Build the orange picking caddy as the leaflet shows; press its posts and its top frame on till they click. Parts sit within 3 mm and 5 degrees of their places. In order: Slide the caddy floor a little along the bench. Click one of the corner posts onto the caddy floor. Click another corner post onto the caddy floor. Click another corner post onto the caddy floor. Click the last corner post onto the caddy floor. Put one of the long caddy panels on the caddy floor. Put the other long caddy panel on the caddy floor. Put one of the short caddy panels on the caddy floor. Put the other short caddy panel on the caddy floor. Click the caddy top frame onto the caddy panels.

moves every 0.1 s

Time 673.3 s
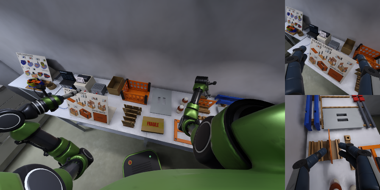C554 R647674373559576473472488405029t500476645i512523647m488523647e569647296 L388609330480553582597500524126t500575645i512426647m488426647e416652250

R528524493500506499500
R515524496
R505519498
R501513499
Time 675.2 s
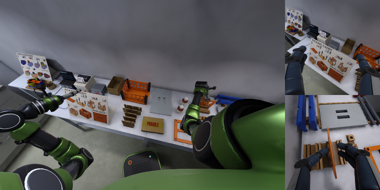C554 R652687372558576471468488406023t500479646i512519647m488519647e571646296 L388609330480553582597500524126t500575645i512426647m488426647e416652250

R500522499t500506500i500494500m500494500
R500518499t500506500i500494500m500494500
R500514499t500506500i500494500m500494500
Rt500506500i500494500m500494500
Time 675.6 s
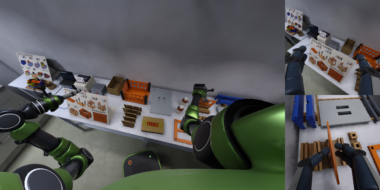C554 R652694372558576471468488406010t500486646i512513647m488513647e571646296 L388609330480553582597500524126t500575645i512426647m488426647e416652250

Rt500506500i500494500m500494500
Rt500506500i500494500m500494500
Rt500506500i500494500m500494500
Rt500507496i500494497m500494497
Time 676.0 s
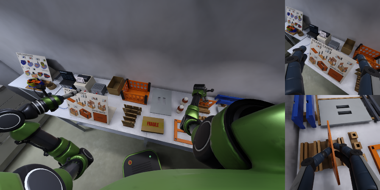C554 R652694372558576471468489406001t500490647i512508648m488508648e572646296 L388609330480553582597500524126t500575645i512426647m488426647e416652250

Rt500520488i500484491m500484491
Rt500531478i500475485m500475485
Rt500533477i500473484m500473484
R499498499m500473484
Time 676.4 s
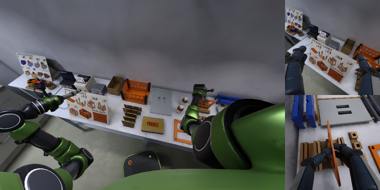C554 R652694372558576471468488406000t500493644i512507646m488507646e571646296 L388609330480553582597500524126t500575645i512426647m488426647e416652250

R499495499t500531478i500473484
R499488499
R500480499
R500469499
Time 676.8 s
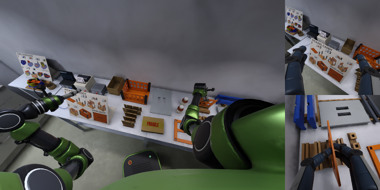C554 R652690372558576471468489406000t500493644i512507646m488507646e571646296 L388609330480553582597500524126t500575645i512426647m488426647e416652250

R500459499
R500448499
R499440499
R497434499499499500500
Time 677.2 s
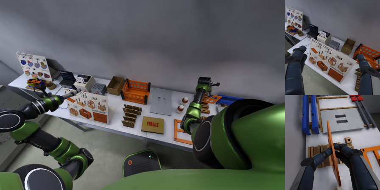C554 R652672372558576471468489406000t500493644i512507646m488507646e572645297 L388609330480553582597500524126t500575645i512426647m488426647e416652250

R491434500499498500500
R476442502499493500500
R460454505500488500500
R446472507500483500500
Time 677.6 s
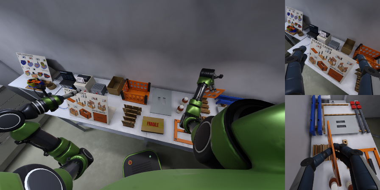C554 R643653374561576477478489403000t500493644i512507646m488507646e571644299 L388609330480553582597500524126t500575645i512426647m488426647e416652250

R437485508500481500500
R433495508499480500500
R432498509500479500500
R433499509500479500500t500530479m500472483
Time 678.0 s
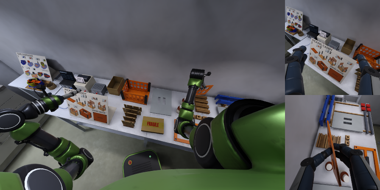C554 R620651378565575493502488401000t500493644i512507646m488507646e562649294 L388609330480553582597500524126t500575645i512426647m488426647e416652250

R434500510500479500500
R434500510500479500500
R434500509500479501500
R433499509500479501500
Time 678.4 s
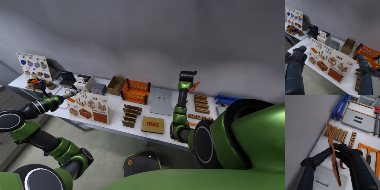C554 R597651382565575509527488404000t500493644i512507646m488507646e555652288 L388609330480553582597500524126t500575645i512426647m488426647e416652250

R433499509500479501500
R434500509500478500500
R434500510500478500500
R435499510500479500500
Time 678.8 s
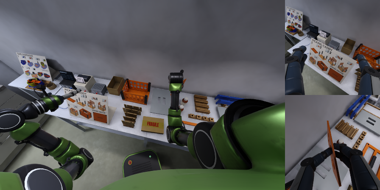C554 R573651386561575526551488415000t500493644i512507646m488507646e549654285 L388609330480553582597500524126t500575645i512426647m488426647e416652250

R435499510500479501500
R435499510500479501500
R434499510500478501500
R434499510500478500500
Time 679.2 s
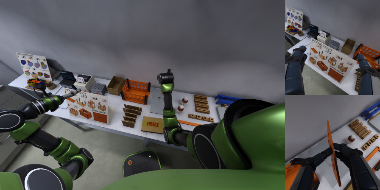C554 R550650391552575540571488431000t500493644i512507646m488507646e545654284 L388609330480553582597500524126t500575645i512426647m488426647e416652250

R435499509500479500500
R436499509500479500500
R437499509500479501500t500530480i500472483
R442499509500480501500
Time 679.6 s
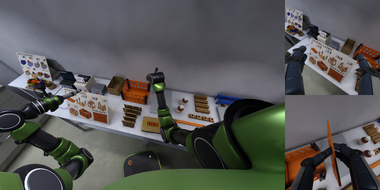C554 R527650395541575552586487451000t500493644i512507646m488507646e540653286 L388609330480553582597500524126t500575645i512426647m488426647e416652250

R449499508500483501500
R460499506500486501500
R469499505500489501500
R482502502
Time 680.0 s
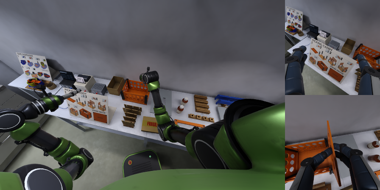C554 R513650397531576558593488466000t500493644i512507646m488507646e537651289 L388609330480553582597500524126t500575645i512426647m488426647e416652250

R492505501
R499506499
R501505499
hold
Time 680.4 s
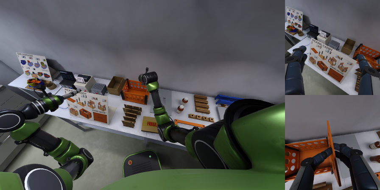C554 R511652397530576558593488467000t500493644i512507646m488507646e537651289 L388609330480553582597500524126t500575645i512426647m488426647e416652250

hold
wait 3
R502499499
R503499499
hold
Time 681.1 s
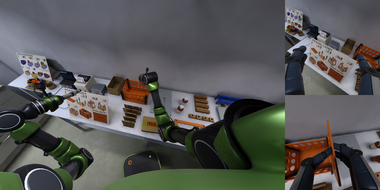C554 R512653398530576558593488467000t500493644i512507646m488507646e537651289 L388609330480553582597500524126t500575645i512426647m488426647e416652250

hold
hold
R500502499500500499500
R500505499501500498500
R500507500
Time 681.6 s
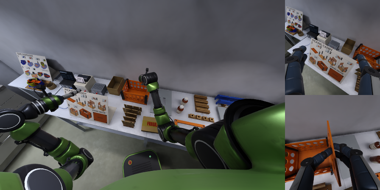C554 R512654398531575558593487467000t500493644i512507646m488507646e537651288 L388609330480553582597500524126t500575645i512426647m488426647e416652250

R500507500501501498500t500529481i500472482m500472482
R501507499
R501508499
R501509499
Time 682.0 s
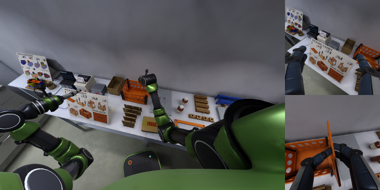C554 R512657398533574558593486466000t500493644i512507646m488507646e537652287 L388609330480553582597500524126t500575645i512426647m488426647e416652250

R501510499
R501511499
R501513499
R501520499
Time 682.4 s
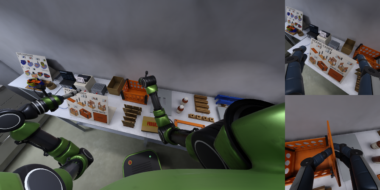C554 R512661398533574558593486466000t500493644i512507646m488507646e537653286 L388609330480553582597500524126t500575645i512426647m488426647e416652250

R501527498
R501537499
R500544499
R501548499
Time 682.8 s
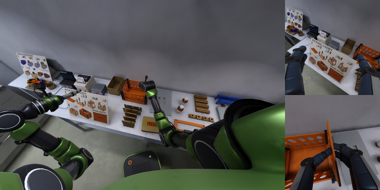C554 R512674398533574558593486466000t500493644i512507646m488507646e539654282 L388609330480553582597500524126t500575645i512426647m488426647e416652250

R501547498
R501540499
R501532498
R500522499
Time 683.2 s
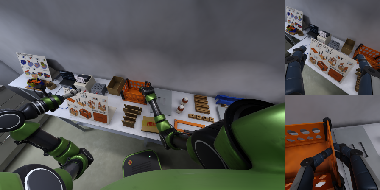C554 R512688398533574558593486466000t500493644i512507646m488507646e540655279 L388609330480553582597500524126t500575645i512426647m488426647e416652250

R500514499
R500508499
R501505499
R501503499
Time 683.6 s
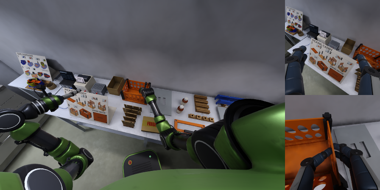C554 R512691398533574558593486466000t500493644i512507646m488507646e540655279 L388609330480553582597500524126t500575645i512426647m488426647e416652250

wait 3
R501500499t500523487i500478488m500478488
Rt500508497i500492497m500492497
Rt500499500i500501500m500501500
R501498499t500498500i500502500m500502500
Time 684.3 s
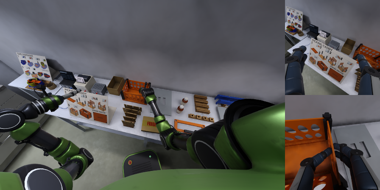C554 R512691398533574558593486466001t500491645i512509647m488509647e540655279 L388609330480553582597500524126t500575645i512426647m488426647e416652250

R501491499t500497500i500503500m500503500
R501481499t500496499i500503499m500503499
R501468499t500487500i500512500m500512500
R503460497t500479501i500520500m500520500
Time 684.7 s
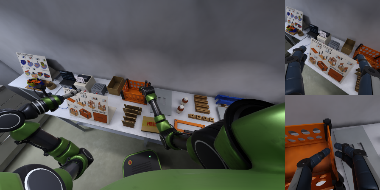C554 R512684398533574558593486466016t500483644i512516646m488516646e540655279 L388609330480553582597500524126t500575645i512426647m488426647e416652250

R512456491500504502500i500519500m500519500
R523458483499509503500m500513500
R536471474498515505500i500506500
R544485468497519507500t500498500
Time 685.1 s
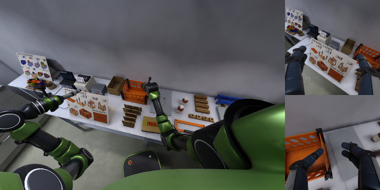C554 R520672392536577554589489456046t500468645i512531646m488531646e541655277 L388609330480553582597500524126t500575645i512426647m488426647e416652250

R549496464497521507500
R550498463497522507500
R550499463497522507500
R550499463497522507500
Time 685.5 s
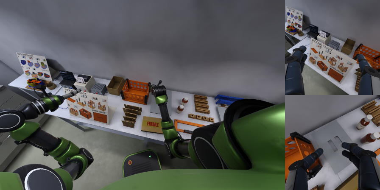C554 R537671379540582541575495434047t500467645i512532646m488532646e546658268 L388609330480553582597500524126t500575645i512426647m488426647e416652250

R550500463497522507500
R550499463497521507500
R550499463497521507500
R551499463497521507500
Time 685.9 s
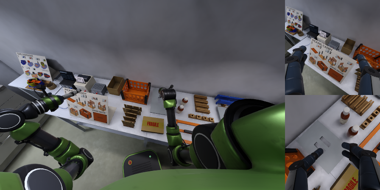C554 R554671366541587527557499418047t500467645i512532646m488532646e548658259 L388609330480553582597500524126t500575645i512426647m488426647e416652250

R551499463497522507500
R550499463496522507500
R550499463496522507500
R550500463497521507500
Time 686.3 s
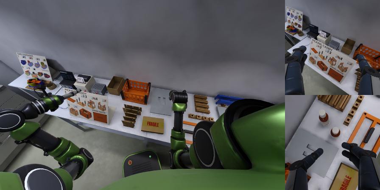C554 R572671353538592513533500406047t500467645i512532646m488532646e548658252 L388609330480553582597500524126t500575645i512426647m488426647e416652251

R551500463497521507500
R551499463497521507500
R551499462496522507500
R551499463496522507500
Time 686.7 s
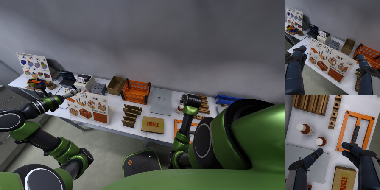C554 R589671339531595501508498400047t500467645i512532646m488532646e547658250 L388609330480553582597500524126t500575645i512426647m488426647e416652251

R550499464497521506500
R547500466497519506500
R542500470497517505500
R536500474497515505500
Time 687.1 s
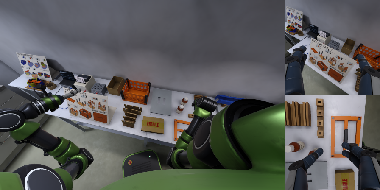C554 R604671328522597492486495401047t500467645i512532646m488532646e547658252 L388609330480553582597500524126t500575645i512426647m488426647e416652251

R528499480498512503500
R520499485498508502500
R512499491499505501500
hold
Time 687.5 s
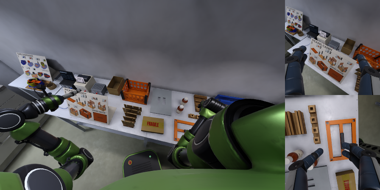C554 R611671323518598488476493403047t500467645i512532646m488532646e548658255 L388609330480553582597500524126t500575645i512426647m488426647e416652251

hold
R500500499
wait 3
R500500499
hold
hold
R500500499 B496503500
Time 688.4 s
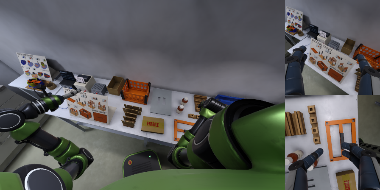C554 R611671323519598488476492403047t500467645i512532646m488532646e548658255 L388609330480553582597500524126t500575645i512426647m488426647e416652251

B486510500
B473518500
B465523499
B466522499
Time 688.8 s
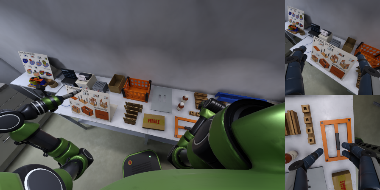C555 R611672321518597487476492403047t500467645i512532646m488532646e547658252 L387609329480554582597501524126t500575645i512426647m488426647e415652248

B476516500
hold
hold
hold
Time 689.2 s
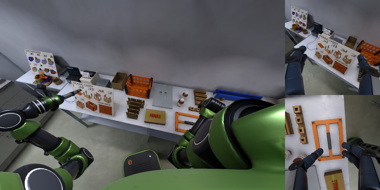C554 R612671325519598489476493403047t500467645i512532646m488532646e550659259 L388609332480553582597500524126t500575645i512426647m488426647e418652255

hold
hold
hold
hold
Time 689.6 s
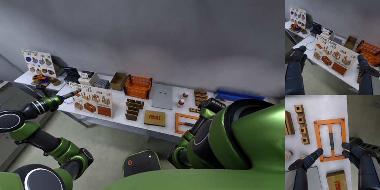C554 R611672322518598488476492403047t500467645i512532646m488532646e548658254 L388609330480553582597500524126t500575645i512426647m488426647e416652250

hold
hold
hold
hold
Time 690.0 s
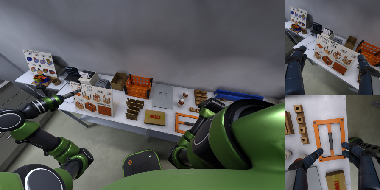C554 R611671323519597488476492403047t500467645i512532646m488532646e548658255 L388609330480553582597500524126t500575645i512426647m488426647e416652251

hold
R500513496
R500527497
R500543498
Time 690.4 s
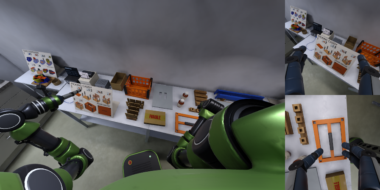C554 R611675323518598488476492403047t500467645i512532646m488532646e547658254 L388609330480553582597500524126t500575645i512426647m488426647e416652251

R501549500
R500550500
R500546499
R500537498
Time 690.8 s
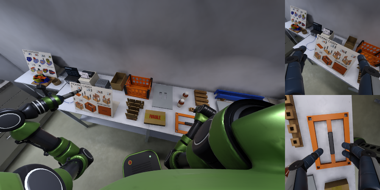C554 R611692323518597487476492403047t500467645i512532646m488532646e543658249 L388609330480553582597500524126t500575645i512426647m488426647e416652250

R500529498
R500520499
R500514499
R500509499
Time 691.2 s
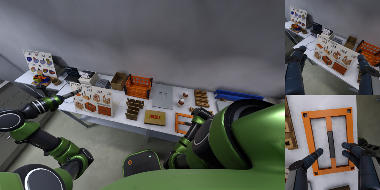C554 R611701323518597488476492403047t500467645i512532646m488532646e542658247 L388609330480553582597500524126t500575645i512426647m488426647e416652251

R501505499
hold
hold
R500500499
hold
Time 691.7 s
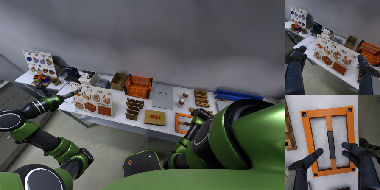C554 R611702323519598488476493403047t500467645i512532646m488532646e541658247 L388609330480553582597500524126t500575645i512426647m488426647e416652251

hold
R500510499500499500500t500505500i500495500m500495500
R500520499
R500530499t500505500
R500532499t500505500i500495500m500496500
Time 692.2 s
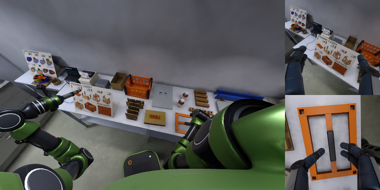C554 R611708323519597488477492403038t500472645i512527646m488528646e541658247 L388609330480553582597500524126t500575645i512426647m488426647e416652251

R500530499t500505500i500496500m500496500
R500526499t500505500i500496500m500496500
R500520499t500505500i500496500m500496500
R501514500t500505500i500496500m500496500
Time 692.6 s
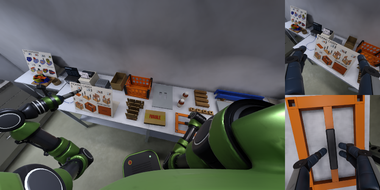C554 R611718323519597488477492403028t500478645i512523646m488523646e541658247 L388609330480553582597500524126t500575645i512426647m488426647e416652251

R501507500t500505500i500496500m500496500
Rt500505500i500496500m500496500
R500500499t500505500i500496500m500496500
Rt500499500i500496500m500496500
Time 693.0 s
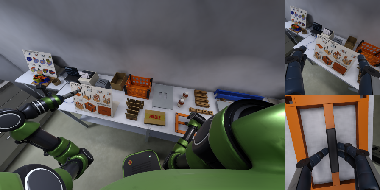C554 R611720323519597488477492403019t500482646i512519647m488519647e541658247 L388609330480553582597500524126t500575645i512426647m488426647e416652251

Rt500501499i500499500m500500501
Rt500515493i500490496m500490496
Rt500529485i500480491m500481491
Rt500535479i500473487m500473487
R500498499i500473487
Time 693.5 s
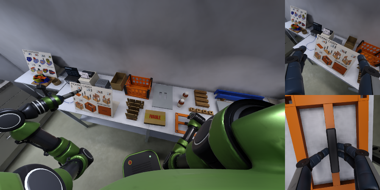C554 R611720323519597488477492403015t500485644i512518646m488518646e541658247 L388609330480553582597500524126t500575645i512426647m488426647e416652251

R500496499
R500489499t500532481
R501481499m500473487
R501470499
